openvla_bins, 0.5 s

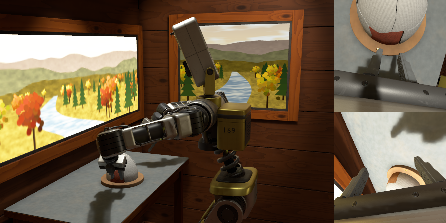R -132 163 1891, -56 82 12, 82 57 -7, 96. L -217 281 1618, 12 72 68, 98 4 -21, 32. Base. Camera 631, -1 -98 -18

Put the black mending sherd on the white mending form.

128 128 128 128 128 128 222 108 110 93 118 97 164 255 128 128 128
